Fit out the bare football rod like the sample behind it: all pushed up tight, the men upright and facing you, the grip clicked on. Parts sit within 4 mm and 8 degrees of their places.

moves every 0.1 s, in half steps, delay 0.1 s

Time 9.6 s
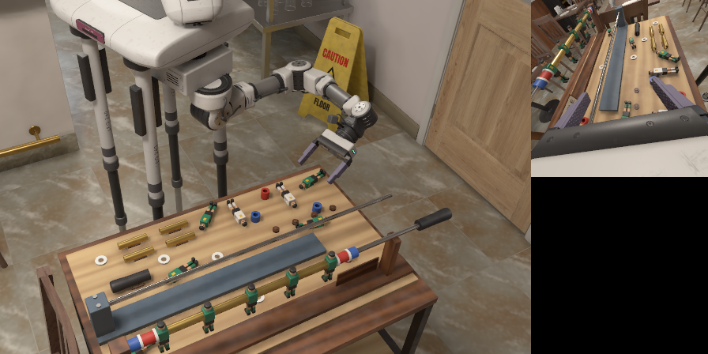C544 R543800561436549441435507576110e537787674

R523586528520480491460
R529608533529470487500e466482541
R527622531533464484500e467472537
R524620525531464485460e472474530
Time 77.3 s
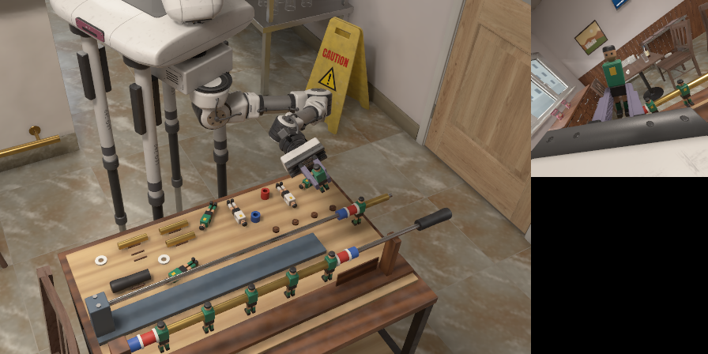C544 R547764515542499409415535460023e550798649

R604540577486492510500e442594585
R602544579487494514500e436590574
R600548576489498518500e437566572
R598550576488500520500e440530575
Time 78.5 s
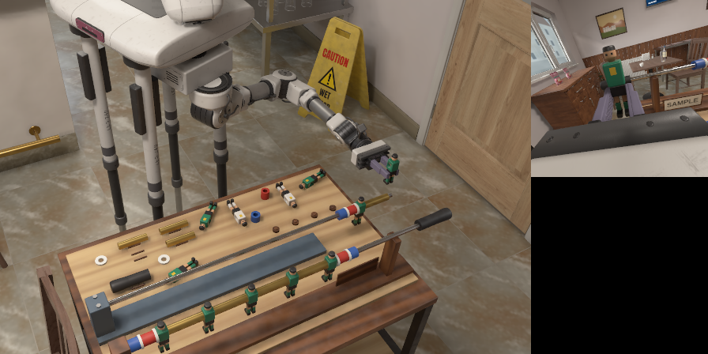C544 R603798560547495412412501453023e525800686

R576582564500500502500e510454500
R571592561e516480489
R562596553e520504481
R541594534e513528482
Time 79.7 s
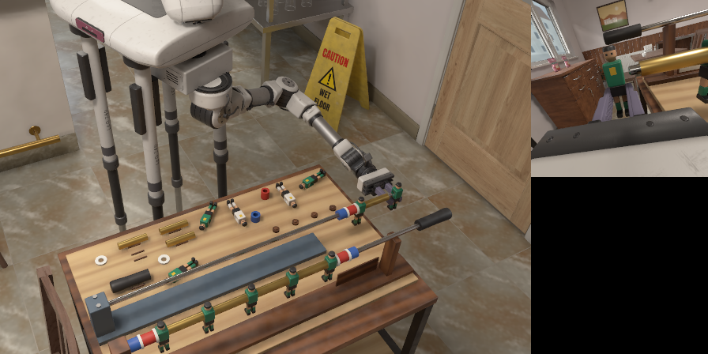C544 R611830565547496412412500453023e525810682

R500500500
R498500500
R494500497
R493500495
R491500494
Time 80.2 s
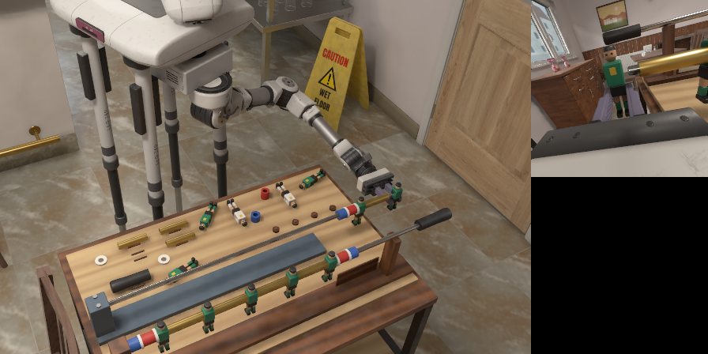C544 R610830564546496412411500453023e525811682

R491500494
R491500494
R491500494500502502500
R491500494
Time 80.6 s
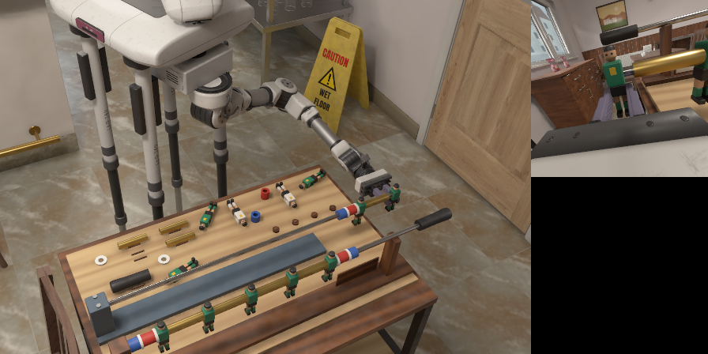C544 R608830563547496412411500453023e524812683

R491500494
R492500497
hold
hold
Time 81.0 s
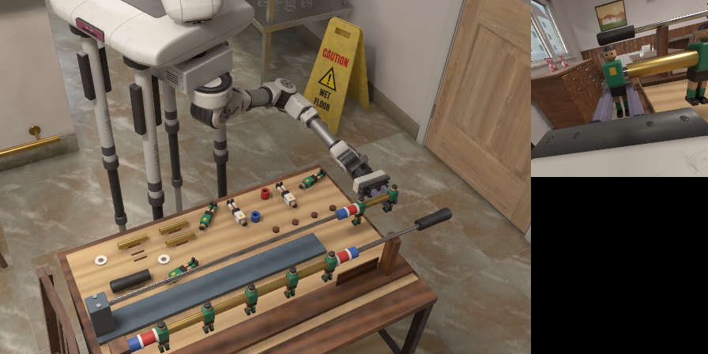C544 R607830562546496411411500454023e524812683

hold
R483500491
R469498482
R463498481
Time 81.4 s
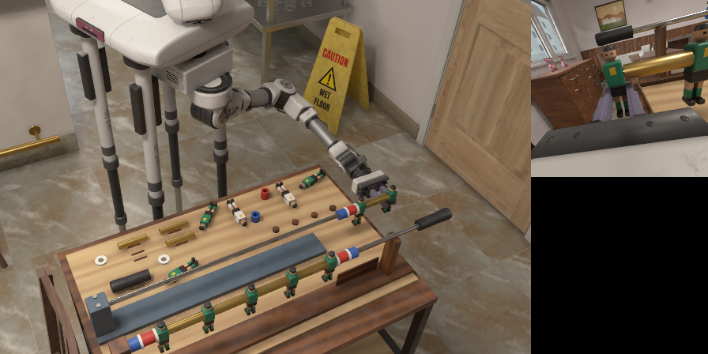C544 R603830561546496411411500454023e522815683

R468498484500500500516
R480500488
R489500494
hold
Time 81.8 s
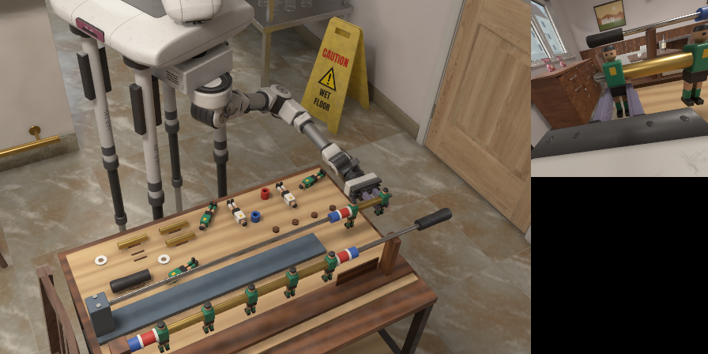C544 R599830558546496411411500454034e519819683

hold
hold
hold
hold
R488502520
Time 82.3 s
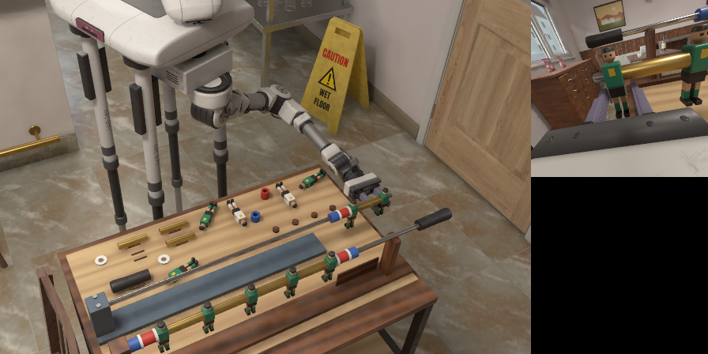C544 R599830558546496411411500454039e519819683

R479500541
R473494552e461480540
R470484543504500501495e465474537
R472468519510500504500e479466529
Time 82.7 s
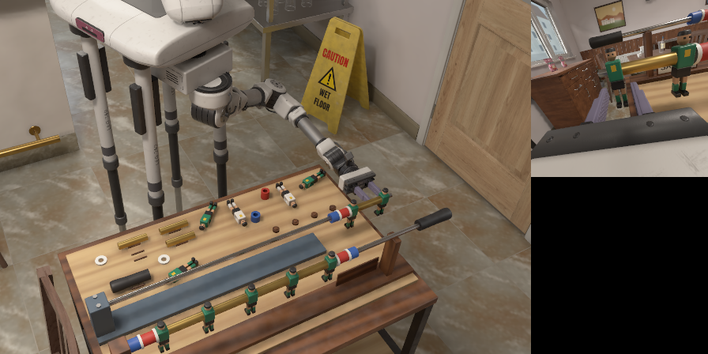C544 R594829567546497411411500454039e513816690

R476448498513498506500e495460519
R480448484515498507500
R481458480517498507500
R477454472529498511500e529440499
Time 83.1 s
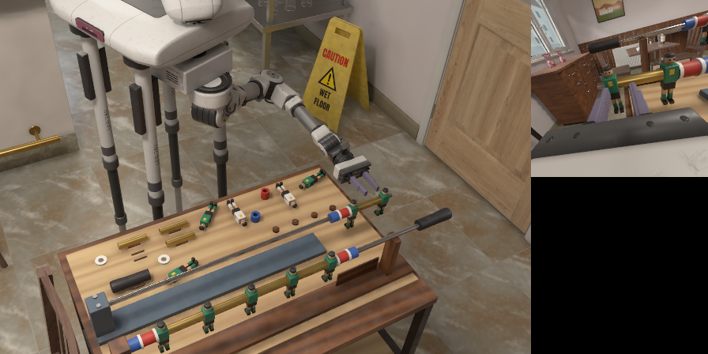C544 R589819565547508412412501453034e513809693

R464444459542496517500e550394491
R444436448555496524500e570338474
R425438442565494526500
R408446443571496525500e571308419
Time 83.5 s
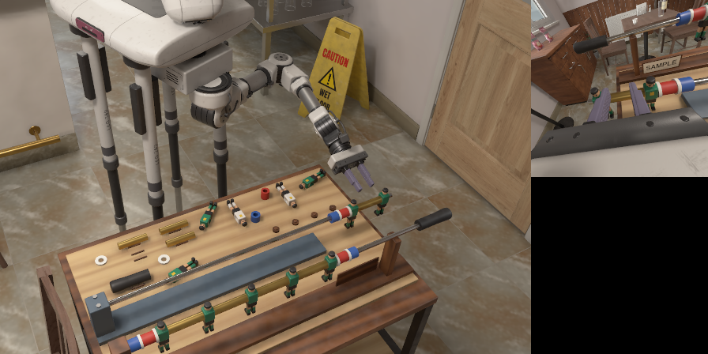C544 R579808556546545424413505451034e525780687

R398456446572502519500e559326393
R391470452573510515500e558374380
R387480460574518509500e563424371
R387490470570526508500e568476368
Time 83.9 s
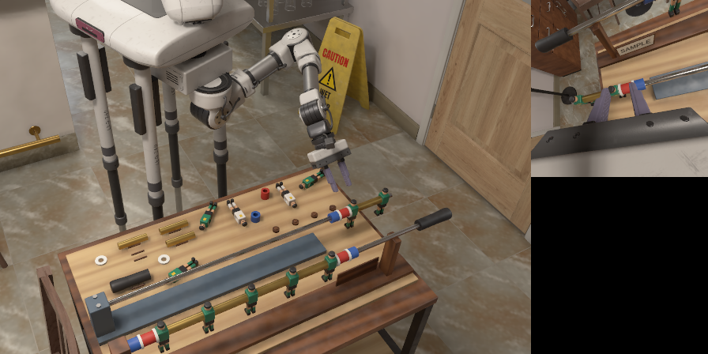C544 R558801547538581454410520462034e537753664

R389498474568532508500e563494359
R386504478565536511500e554502351
R382508479565540513500e541498349
R377514483558544516500e521490355
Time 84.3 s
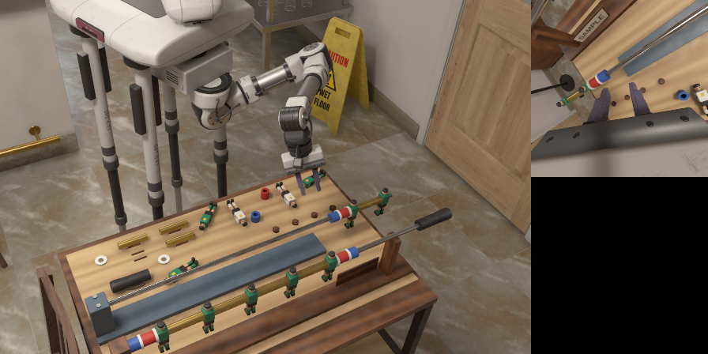C544 R535800542525596488403525495034e548752635

R373520482550546515500e505486365
R371526482534548512500e497492380
R369530481523550508500e495502391
R371534485513552506500
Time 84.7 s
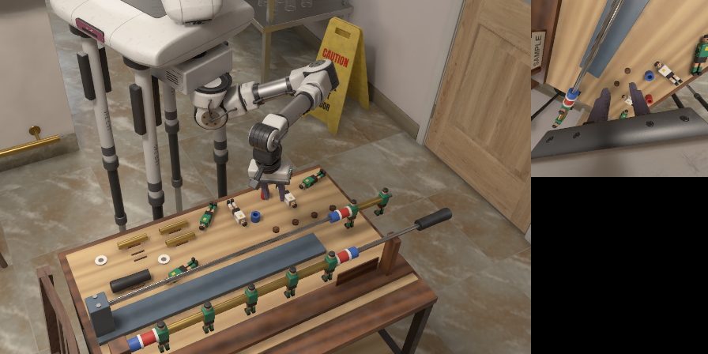C544 R509805538517598508407514533034e548750610

R373538486509552506500
R374544488507552505500
R374548490507550505500
R375550492507550505500
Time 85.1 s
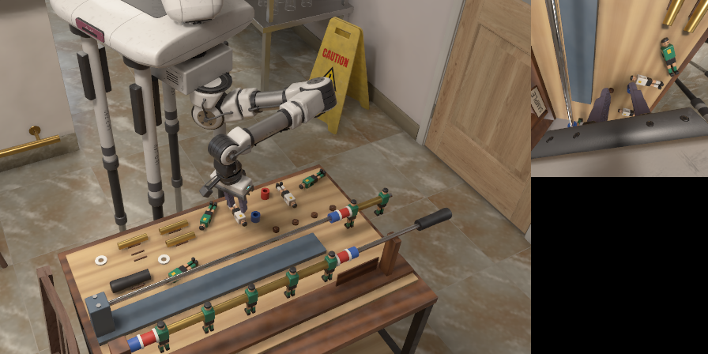C544 R483813536517598508425508565034e544752588

R377552495507550505500
R379558497507544505500
R384560500505536505500
R398558500504524503500
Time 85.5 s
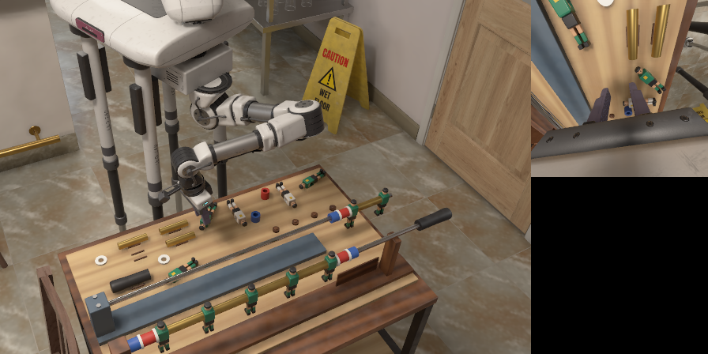C544 R458825535517598508448502586034e532757565

R418554502502514502500
R449546501
R475536502
R494520501e499518492
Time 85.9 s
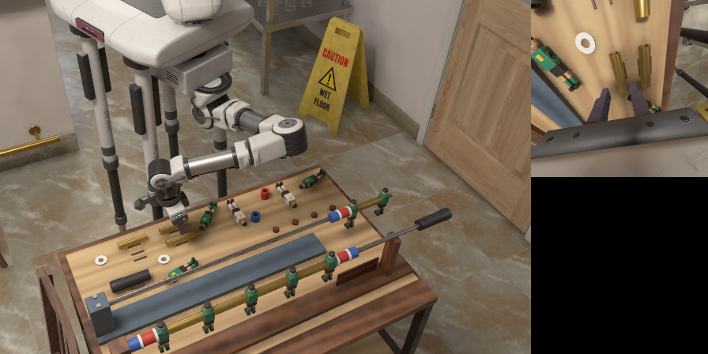C544 R447834536517598508454501589034e523761554

hold
hold
R500500500
R500504500
R500524500
